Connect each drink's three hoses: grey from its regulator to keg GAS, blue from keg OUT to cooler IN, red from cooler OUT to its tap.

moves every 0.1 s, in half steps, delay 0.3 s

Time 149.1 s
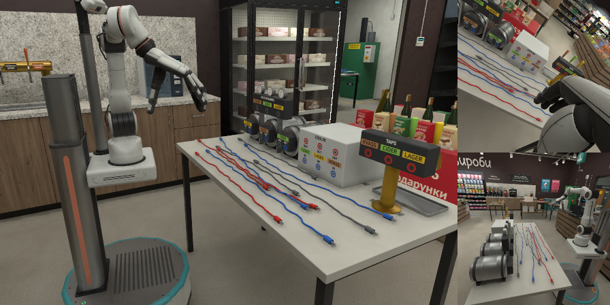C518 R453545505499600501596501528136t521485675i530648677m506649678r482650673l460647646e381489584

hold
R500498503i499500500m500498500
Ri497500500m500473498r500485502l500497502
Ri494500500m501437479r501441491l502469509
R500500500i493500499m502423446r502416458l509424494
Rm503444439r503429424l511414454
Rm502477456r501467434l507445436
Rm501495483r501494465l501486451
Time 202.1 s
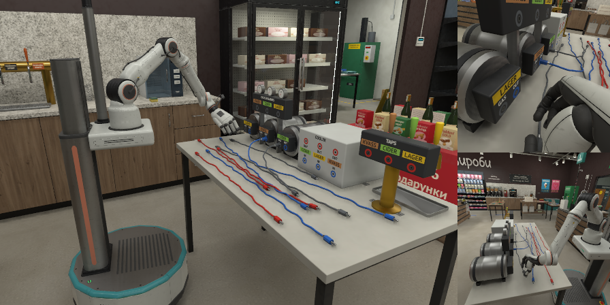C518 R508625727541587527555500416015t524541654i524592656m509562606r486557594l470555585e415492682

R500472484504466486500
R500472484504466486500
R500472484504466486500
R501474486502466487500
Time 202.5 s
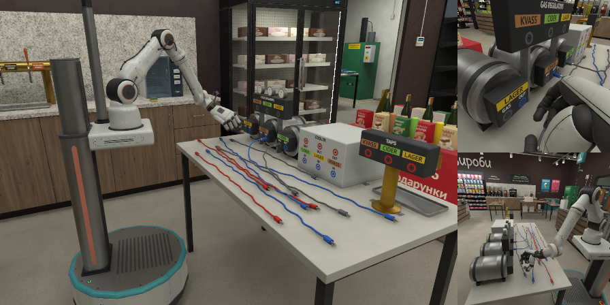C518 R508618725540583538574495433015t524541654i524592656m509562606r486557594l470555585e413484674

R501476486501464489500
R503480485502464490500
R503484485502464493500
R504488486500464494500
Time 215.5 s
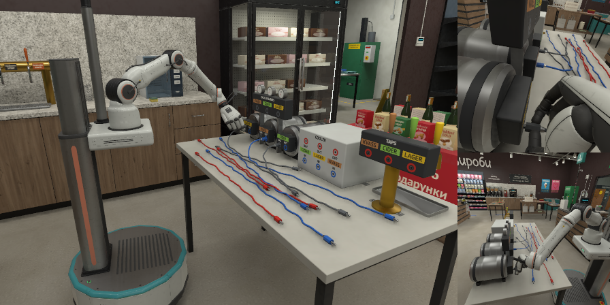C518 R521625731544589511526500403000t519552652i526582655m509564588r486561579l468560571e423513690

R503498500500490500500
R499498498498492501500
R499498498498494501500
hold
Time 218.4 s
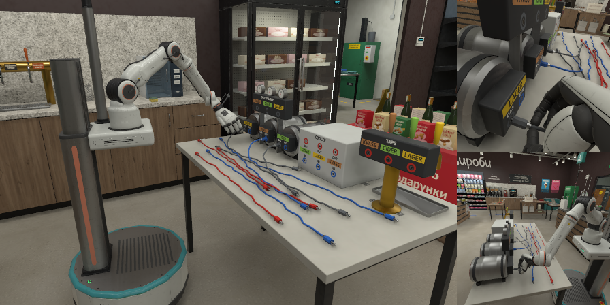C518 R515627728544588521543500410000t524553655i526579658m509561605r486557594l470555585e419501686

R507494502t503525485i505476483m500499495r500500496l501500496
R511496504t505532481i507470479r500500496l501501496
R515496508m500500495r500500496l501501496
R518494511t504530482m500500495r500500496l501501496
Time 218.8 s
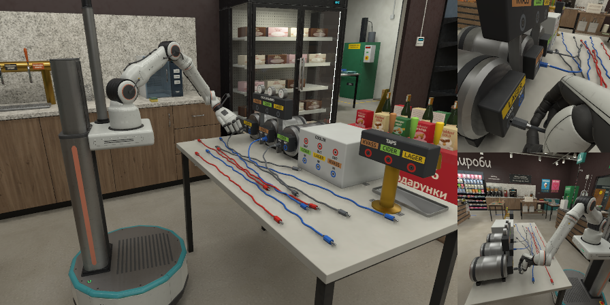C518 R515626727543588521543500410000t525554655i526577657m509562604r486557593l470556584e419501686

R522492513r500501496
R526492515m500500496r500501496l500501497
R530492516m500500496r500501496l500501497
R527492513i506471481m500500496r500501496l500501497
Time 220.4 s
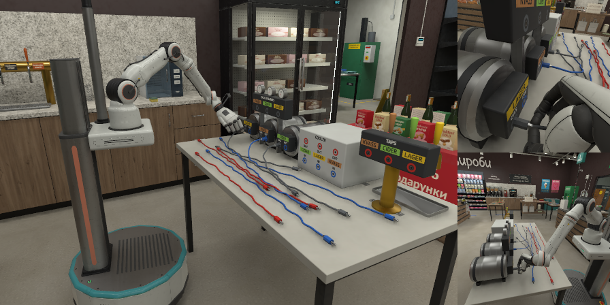C518 R517626728544587521543500410000t524555654i527577656m510564589r486560580l469559572e420502686

hold
Rt505528483i506472481
Rt503519489i504481488m500499504r500499502l501499502
Rt501503497i500498496m499499508r500497509l501497508
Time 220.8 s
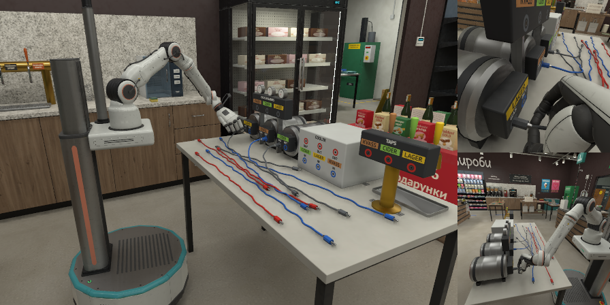C518 R517626728544588521543500410000t524555654i527577656m510564589r486560580l469559572e420502686

Rt500493501i499509500m499500510r500497512l501498508
Rt501492501i499510500m500499507l500498505
Rt501491502i499509501m500500504r500500506l500500502
Rt500496501i499503501m500500503r500500503l500500502
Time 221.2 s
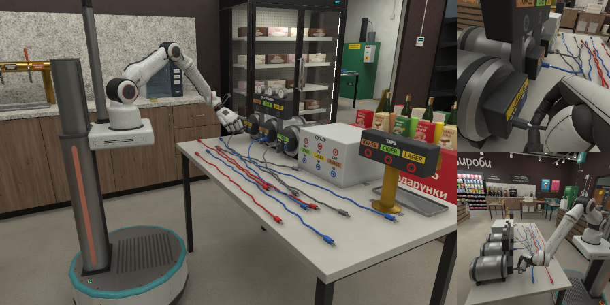C518 R517626728544588521543500410000t524554653i526578656m509563594r486558585l469557577e420502686

Rt500499500m500500503l501500502
R497492497500498500500t500498500i500501500m500500503l501500502
R491474492500490500500t500495500i500504500m500500503l501500502
R481456487500480500500m500500503l500499502
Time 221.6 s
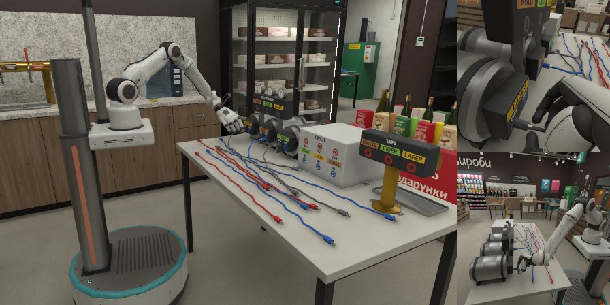C518 R517626728544588521543500410008t524546655i525588657m509563601r486557594l469557582e420502686

R476458484500472500500t500497500
R473472484500466500500
R473490487500464500500m500500501
R474498488502464499500
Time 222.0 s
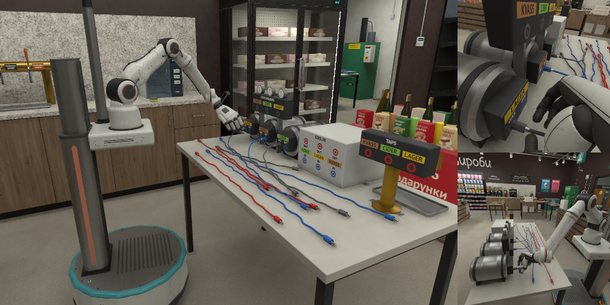C518 R514620727541588525553500415014t524541655i525591657m509562604r486557594l469556584e416492681

R474502488502464499500
R474502488500464500500
R474502488500464500500
R474502488503462500500
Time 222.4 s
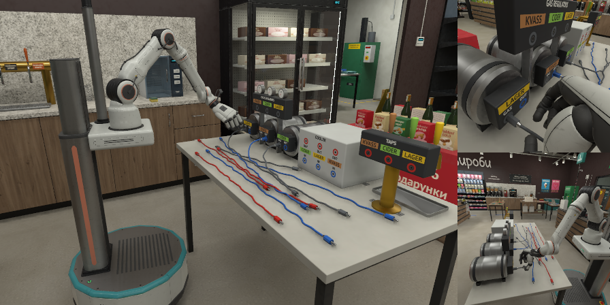C518 R508618725533587536574500433015t524541655i525592657m509562605r486557594l469555584e413484674

R475502487503464500500
R477502488500464500500
R478500493500466500500
R478500490503468500500
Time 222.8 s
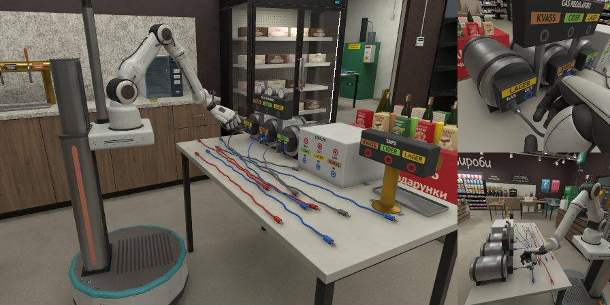C518 R502620724521588543590500456015t524541655i525592657m509562605r486557594l469555584e413479667

R479500491503468500500
R481500493502466499500
R481500493502466499500
R479500494501468502500
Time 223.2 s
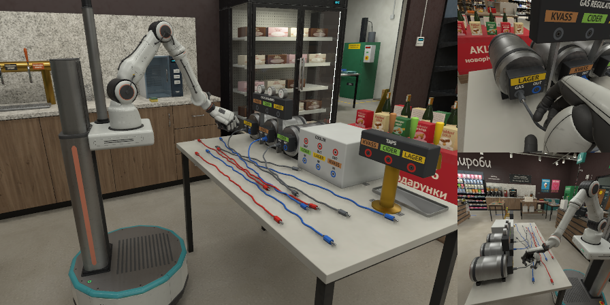C518 R496620722510588547598500480015t524541655i525592657m509562605r486557594l469555584e414477662

R479504494501468502500
R485518495503466500500
R488534495503466500500
R493546498503472500500
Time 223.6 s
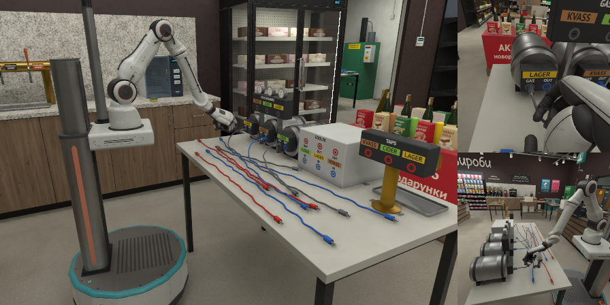C518 R491621721498588547600500505015t524541655i525592657m509562605r486557594l469555584e417477657

R497544500503480500500
R502524499
hold
R500496500500500500500
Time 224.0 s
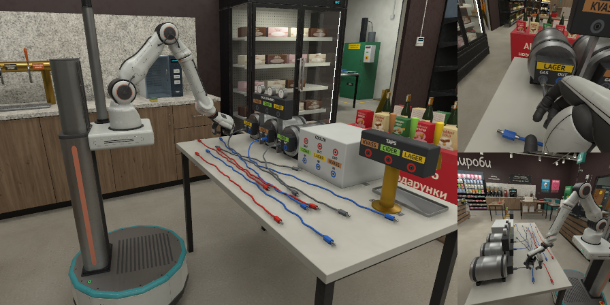C518 R488630720487588546596500527015t524541655i525592657m509562605r486557594l469555584e426484657

R500498500
hold
Rm499499500
hold
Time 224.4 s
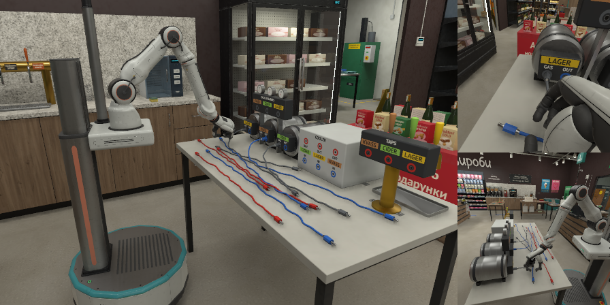C518 R488632720485588546596500529015t524541655i525592657m509562606r486557594l469555584e426484657

R500498500
hold
R500498500
Rm500501500
hold
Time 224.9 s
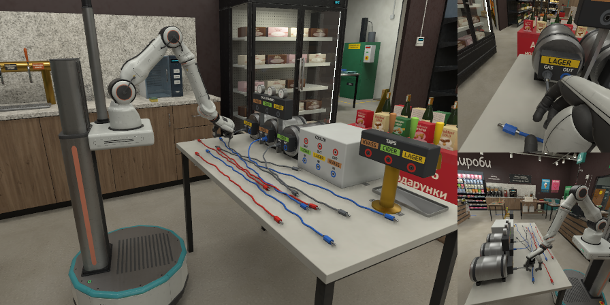C518 R488632720486588546596500529014t524541655i525592657m508561605r486557594l469555584e427485657

hold
R495504510503500500500t500499500i499502499
R489514528507498502500
R484526543510498502500m501500501
R484534548511498504500t500499500
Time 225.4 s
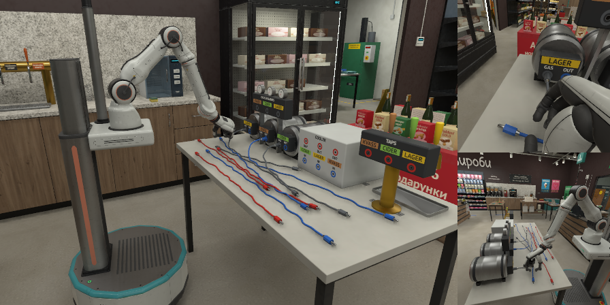C518 R488632721486587547596500529015t524541655i525592657m508562605r486557594l469555584e427485657

R487536535510500502500
R492532515
R496520501
Rt500501500m499500500l501500500
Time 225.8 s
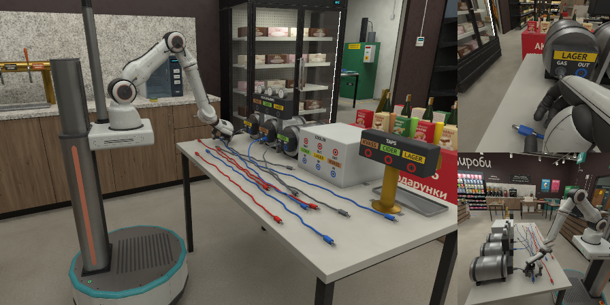C518 R485639731483583553595500530017t524540654i524594656m509562606r486557594l469555584e431493663

Rt500505500i500496500
hold
R495508497501500504500i500496500
Rt500502500i501495500
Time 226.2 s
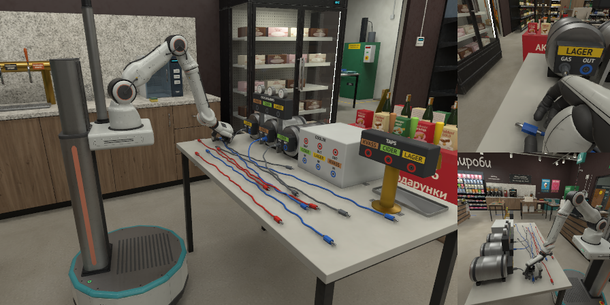C518 R486640731485584553595498530015t524541655i524593656m509562606r486557594l470555584e431494664

hold
Rt500502500i501495500
Rt500502500i500495500
Rt500503500i500495500
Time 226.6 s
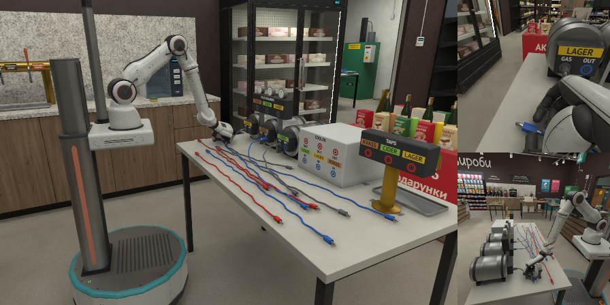C518 R486641731485584552595499530008t524545655i525588657m509561606r486557594l470555584e431494664

Rt500503500i500495500
Rt500504500i501495500
Rt500500499i500499499
Rt501512494i502487493m500500497r500500497l500500498
